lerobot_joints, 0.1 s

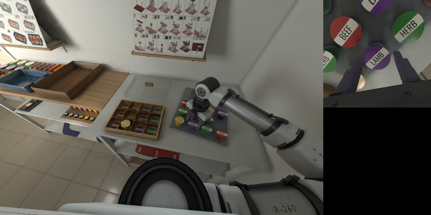R joints 90 96 -82 132 100 -92 95, 562 -141 65, 0 -1 -100, -79 -61 1, 58. Torso joints 606. Base. Camera 248 5 534, 65 4 -76, 6 -100 0
{"j1.pos": 90.1, "j2.pos": 96.0, "j3.pos": -81.7, "j4.pos": 132.2, "j5.pos": 99.7, "j6.pos": -92.4, "j7.pos": 95.1, "grip.pos": 53, "t1.pos": 606.1, "forward.pos": 0.0, "left.pos": 0.0, "turn_left.pos": 0.0}

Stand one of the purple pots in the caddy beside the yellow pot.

{"j1.pos": 90.1, "j2.pos": 95.1, "j3.pos": -83.4, "j4.pos": 132.6, "j5.pos": 97.9, "j6.pos": -91.7, "j7.pos": 95.3, "grip.pos": 53, "t1.pos": 606.1, "forward.pos": 0.0, "left.pos": 0.0, "turn_left.pos": 0.0}
